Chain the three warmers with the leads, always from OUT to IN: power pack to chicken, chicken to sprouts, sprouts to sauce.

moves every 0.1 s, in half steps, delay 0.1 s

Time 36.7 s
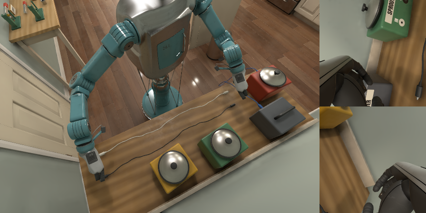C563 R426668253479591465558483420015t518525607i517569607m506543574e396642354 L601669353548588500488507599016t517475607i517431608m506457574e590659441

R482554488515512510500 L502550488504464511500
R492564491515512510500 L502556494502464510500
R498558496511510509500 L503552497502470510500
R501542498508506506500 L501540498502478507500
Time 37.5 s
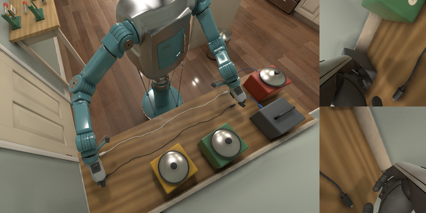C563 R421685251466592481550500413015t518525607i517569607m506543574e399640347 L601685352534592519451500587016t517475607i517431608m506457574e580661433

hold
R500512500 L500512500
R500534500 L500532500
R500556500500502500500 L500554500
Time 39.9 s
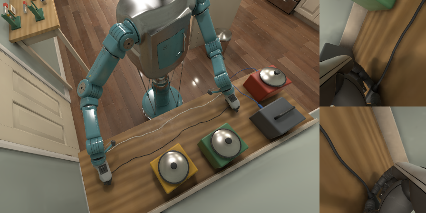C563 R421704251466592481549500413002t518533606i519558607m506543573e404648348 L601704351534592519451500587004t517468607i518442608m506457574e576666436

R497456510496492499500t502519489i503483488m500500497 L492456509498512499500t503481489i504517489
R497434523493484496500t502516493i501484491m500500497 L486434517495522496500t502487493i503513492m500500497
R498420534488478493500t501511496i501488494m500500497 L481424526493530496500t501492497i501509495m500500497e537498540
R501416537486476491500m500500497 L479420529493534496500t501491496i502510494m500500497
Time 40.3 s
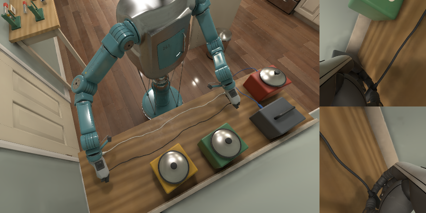C563 R420691255471592473557494418001t518535605i518558608m506544569e396642354 L599691354538592511464504593002t518466605i518442607m506456570e581666441

R511422537486474491500t502513493i503486491m500500497 L485428534493536496500t501488494i503512492m500500497
R519434536488474493500t502515492i504484490m500500497 L492438535491536495500t501486492i503514491m500500497
R529446534487476494500t502517490i504482488m500500497 L498448537491536495500t502484491i504516490m500500497
R536456532487478494500t503519489i505480486m500500497 L503456541493536496500t502482489i504518488m500500497
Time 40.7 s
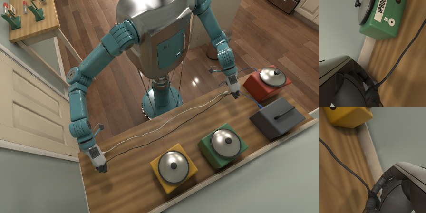C563 R425677262482590459571483432001t518535605i518558608m507544566e390642363 L596677361542591494490511599001t518465605i518442607m506456566e589665452

R541464531488478493500t503520488i505479485m500501498 L506462543493536496500t502481489m500500497
R546468532488476493500t502519489i504481486m500501498 L509464543493536496500t502479488i504520487m500499498
R553468533488474493500t502515492i504484489m500501498 L509468543493536496500
R559468535486474491500t501511495i503487492m500501498 L510472544493536496500
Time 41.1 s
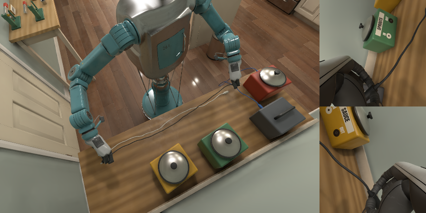C563 R433670268493586450579474445001t518535605i519558608m507544563e389644368 L598670369541589480514516598001t518465605i519442607m506456563e595662463

R562468535486474491500t501508497i502490494 L513472544491536495500t503481489i504519487m500499499
R560470537486474491500 L514474545491536495500i504520487
R565470538488472493500 L514476545493536496500t503480488i504521486
R571472540487472494500t501509496m500500501 L516476547494536495500
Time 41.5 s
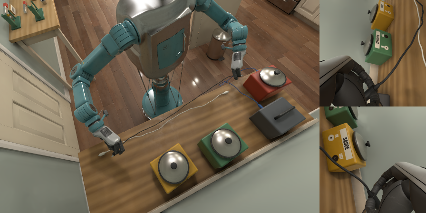C563 R449662276510580441587464467002t518534606i519558608m507545562e389647372 L600664379536585462543521588002t517465605i518443607m506455562e603652484

R578474543487470494500 L518476548494536495500
R583476547488470495500 L518480548494536495500
R589478549488472498500 L519484546494534495500
R593482550489474501500 L520486545495530493500
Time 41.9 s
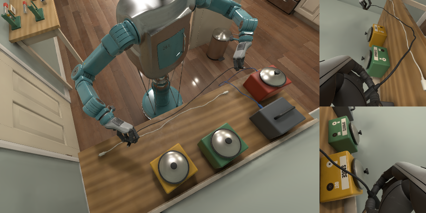C563 R467656286525574437591460489002t518534606i519558608m507545563e390648371 L604659389529581449565522573002t517465605i519443607m506455562e606640498

R593488550490474502500 L520490542497526495500t502483491i503518489
R592492552492476504500 L521494538498524493500t502487493i503514491m500500499
R593494553493478505500t501510495i502488493 L521498535499520494500t501491496i502511494
R596498553495480509500t501509496i502489494 L517500532499516494500
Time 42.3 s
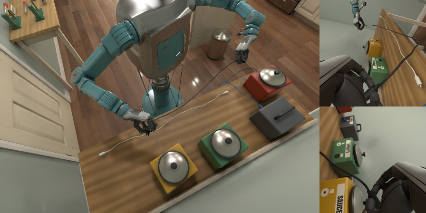C563 R484654296533571437592462506002t518534606i519558608m507545563e391647366 L607658396524579444576521561002t518465606i518442608m506455562e605635504

R597502551497482510500t501511495i503488492 L520504529501512493500
R595506552497484510500t501514493i503486490 L520508526502510491500
R595508552495484512500t502516492i504484489 L519510524504506493500
R595508552495484512500t502518490i504482487e573520436 L519510524502506494500
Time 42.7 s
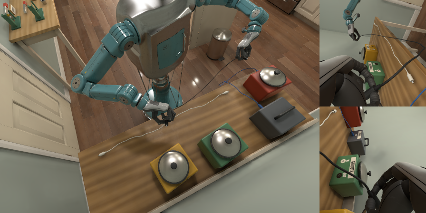C563 R507655309535571440593471520002t518534606i518558608m507545563e401644349 L612659402523578442582515554002t517466606i521443608m506455561e604632509

R594508549498484512500t502520489i504480486e593544447 L519512524502506494500
R596510550498484512500t503521488i505480485 L521514522502506491500t502490496m500500501
R597514549497484513500 L523516522502506491500
R600518546496482515500t503520489 L525520520504506493500
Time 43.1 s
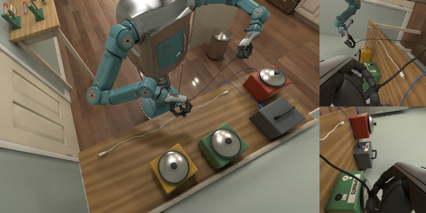C563 R527658319535573442593480531002t518535605i518558607m507545563e423654339 L616662407525578442586510551003t517466606i521443608m506455562e603630511

R599526537496480515500 L527524517502506491500
R598536526496480515500 L528530513502508491500
R593550509495480516500 L531538507502508491500
R585558497495480516500 L533542498503506490500
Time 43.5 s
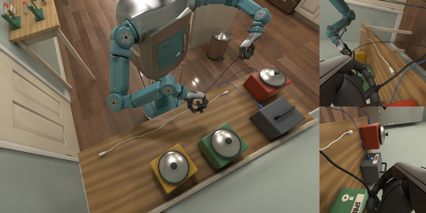C563 R546664325535575444590490543002t518535605i518558607m507545563e441658337 L622667410526577442588505547003t517466606i521443608m506455562e603631511

R569552492497482513500 L528540494504504493500
R549542491498486509500 L521532496502504494500t503490495
R525524495499492504500 L511518499
R507508498t502518490
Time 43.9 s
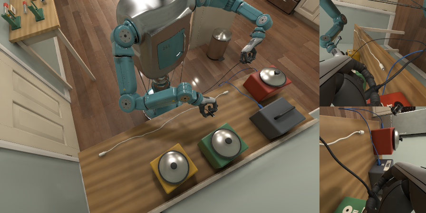C563 R559674323534577445585500553002t518535605i518558607m507545563e456658336 L627675409528577442590500543003t518466606i521443608m506455562e603638507

R500500500500500500500t502516492i504482488
Rt501512495i503486491m500500499
Rt501508497i503489493
Ri502489493
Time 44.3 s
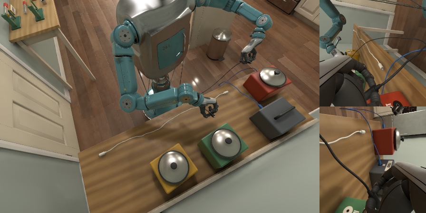C563 R559674323534577445585500553002t518534606i521558608m507545562e456658336 L627675409528577443590499543003t518466606i521443608m506455562e603638507

hold
R500500500
hold
hold
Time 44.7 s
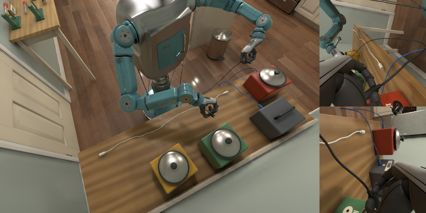C563 R559674323534577445585500553003t518534606i518557607m507545562e456658336 L627675409528577443590499543003t518466606i521443608m506455562e603638507

hold
hold
hold
Lt503490495
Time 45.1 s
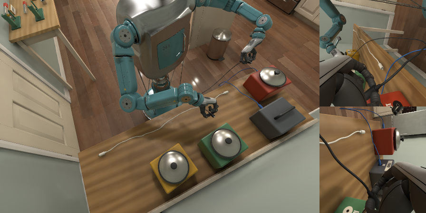C563 R559674323534577445585500553003t518533606i518557607m507545562e456658336 L627675409528577443590499543003t518466606i521443608m506455562e603638507

hold
hold
hold
hold
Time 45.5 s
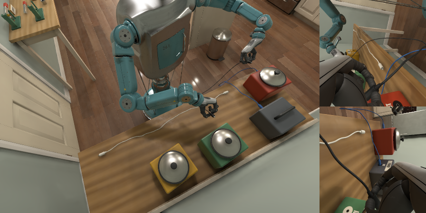C563 R559674323534577445585500553003t518533606i518557607m507545562e456658336 L627675409528577443590499543003t519466606i521443608m506455562e603638507

hold
R501510498505500504500 L503510497507500504500
R504520495512498507500 L504520493514498509500
R506532489518498512500 L505532488520498511500
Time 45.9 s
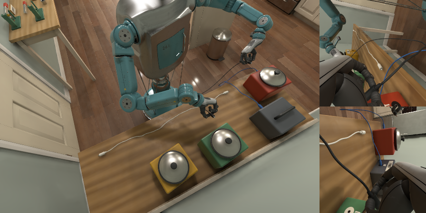C563 R560677323532580449584500554003t518533606i518557607m507545562e457658336 L628677409526580446590500544003t519466606i521443608m506455562e604639504

R507538488521498515500 L506540487525496513500
R506542489524496515500 L507544485529496516500
R508542491524496515500 L507544485529496516500
R507542488523498516500 L507544485529496516500
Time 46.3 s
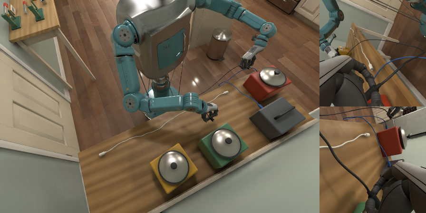C563 R561686321524590464583500556003t518533606i519557607m507545562e463656335 L629686407518591464589501546003t519466606i521443608m506455562e606643492

R510540488521498515500 L508544484527496514500
R510536485520498511500 L508540481524496512500
R510532485515498510500 L508534481519496508500
R510524485 L508522481
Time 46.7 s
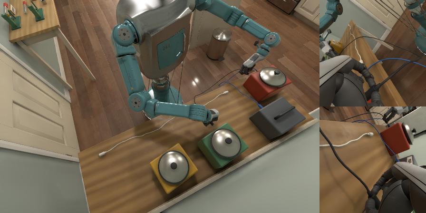C563 R563694319516596477582500557003t518533606i519557607m507545562e470654336 L630695403510598481587501549003t519466606i521443608m506455562e608646478

R510514485502500501500 L507514485
R505506491 L504506493500500500500
R501502496500500500500
hold
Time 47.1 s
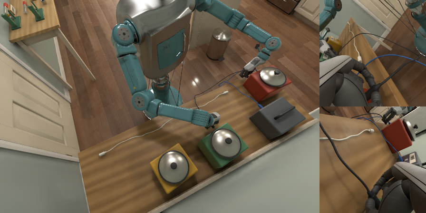C563 R564696317515596478582500557003t518533606i519557607m507545562e473653336 L631697401509598482587501549003t519466606i521443608m506455562e608646475

hold
hold
hold
L501500498
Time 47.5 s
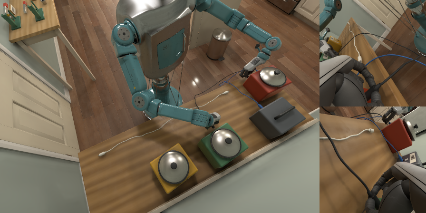C563 R564696317515596478582500557003t518533606i519557607m507545562e473653336 L631697401509598482587501549003t519466606i521443608m506455562e608646475

L503500500
hold
hold
Lt503490496
hold
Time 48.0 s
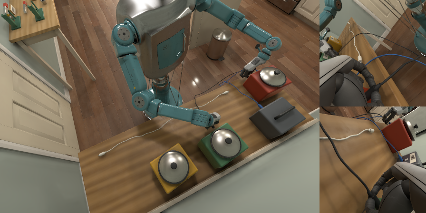C563 R564696317515596478582500557003t518533606i519557607m507545562e473653336 L631697401509598482587501549003t519466606i521443608m506455562e608646475

hold
hold
hold
R504500495 L501500496500510500500
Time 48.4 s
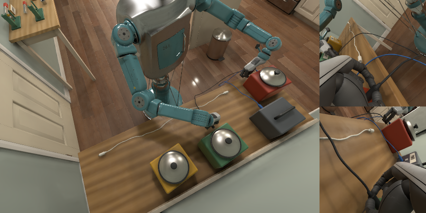C563 R564696317515596478582500557003t518533606i519557607m507545562e473653336 L631697401509598482587501549003t521467607i521443608m506455562e608646475

R506500492498502499500 L502500488500518500500
R509498489 L504500485497514497500
R508500491497500497500 L505500488493506496500
R505498491 L503500490490500497500
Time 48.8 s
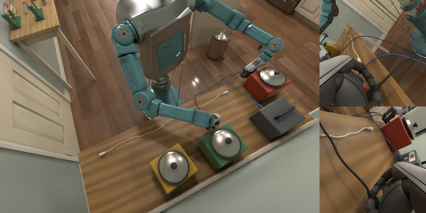C563 R565696315515596477583500556003t518533606i519557607m507545562e474653336 L632697399509597479591501541003t521467607i521443608m506455562e608646470

R505498491497500497500 L503498490489500494500t501488494i500511492
R505500491t500511495i502487492m500500501 Lt500486493i500513491
Rt500514493i503486490 Lt500483491i500515489
Rt500516492i502484489 Lt500481490i500517489
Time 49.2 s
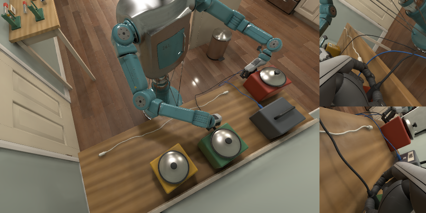C563 R566696314517596476582500557003t519533606i520557607m507545562e474653336 L632697398511596474591500541003t522467607i522443607m506455562e608646472

Rt501518490i501483487 Lt500479488i502518488
Rt502520489i503481486 Lt501478486i504520486
Rt502521488i504480485 Lt501478487
hold
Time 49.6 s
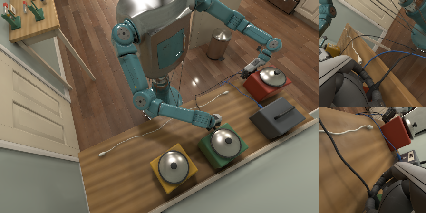C563 R566696315517596476582500557002t518534606i519557607m507545563e474653336 L632697398511596474591500540002t521465606i519443607m506455562e607647472

L507498495497498500500
hold
hold
L507496495500498500500
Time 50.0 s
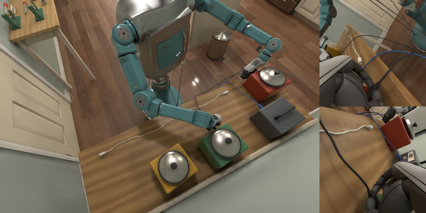C563 R566696315517596476582500557002t518534606i519557607m507545563e475653336 L632697398511596474591501541002t521465606i518443607m506455562e607647472

hold
L507494495500506500500
L507492495500514500500
L509492486500512500500
L512494473
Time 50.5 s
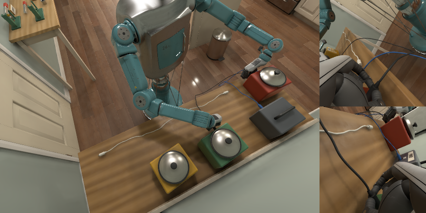C563 R566696315517596476582500557002t518534606i519557607m507545563e475653336 L632697398509596473594501535002t522465606i518443607m506455562e608646470

L512494473t499480487
L507496482
L505496488
L502496494
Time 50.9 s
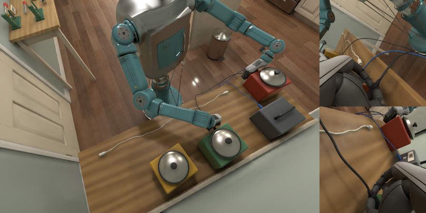C563 R566696315517596476582500557002t518534606i519557607m507545563e475653336 L633696397509596474594501534001t524465606i518443607m506455562e608645467

hold
L502498494
L504498493
hold
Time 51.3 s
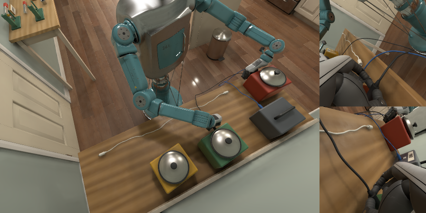C563 R566696315517596476582500557002t518534606i519557607m507545563e474653336 L633696397509596473594501534001t523465606i518443607m506455562e608645467

hold
L500498500
R502500491500498500500 L496498505t498484491i503516490
R507498482 L497498503t499494497i501506497
R510496472 L500498500t501500500i500500499
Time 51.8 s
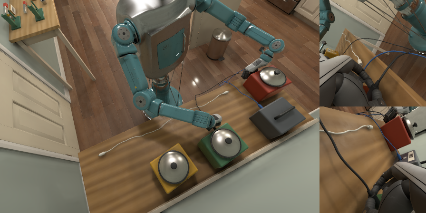C563 R566696314517596476582500558002t519534605i519557607m507545563e475652336 L632696397509596473594501534002t522465606i519443608m506455562e608646468

R510496472t501520490i505480484 L500500500500500500500t501501499i499499499
R507498482 Lt501501500i500499499
R502498491 Lt501502499i500499499
R497498497 Lt499505500i499494500m500501502
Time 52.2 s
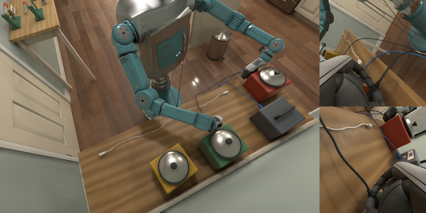C563 R568696312517596476581500558002t519535605i519557607m507545563e477651336 L632696397509596473594501534005t523467606i518440608m506455562e608646469

Lt496510501i499490500m500501506
Lt495507501
Lt496503500i500496500m500500506
Lm500500506
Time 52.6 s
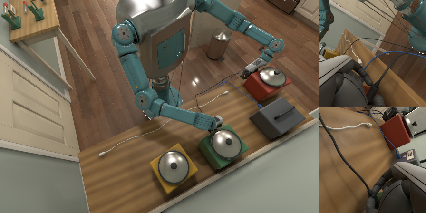C563 R567696312517596476582500558002t519534606i518557607m507545563e477651336 L632696397509596473594501534018t519476607i517431608m506456568e608646469

Lt499499500i500501500
L500498500t499499500m500501504
R499498502 L496484505
R497500503t501516492i504483487 L494464511m500500501e508486525
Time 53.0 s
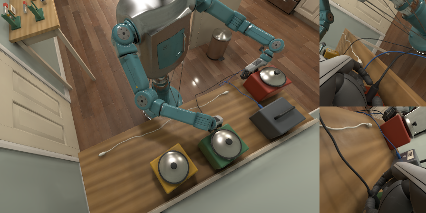C563 R567696312517596476582500558002t519534606i518557607m507545563e477651336 L632696397509596473594501534016t518475606i517431608m506456573e608646469

Rt500506498i501492496 L495444522496494502500e510482547
R500500500t500499500i500500501 L497432529492486504500e507482560
Ri500501500 L502440530488478505500
Rt500498500i500502500 L507454524485472506500
